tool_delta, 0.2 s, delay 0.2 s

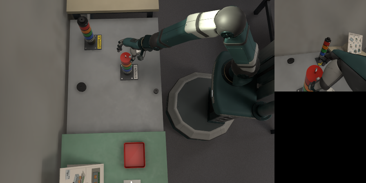R -62 1217 464, -28 91 -29, -72 0 69, 69, tips 15 4 124, 21 88 125, 4 89 126. Base. Camera 1478, 0 98 22, 100 0 0

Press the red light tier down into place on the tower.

R476520490498500506498t500501500i500500500m500500500 B500500500
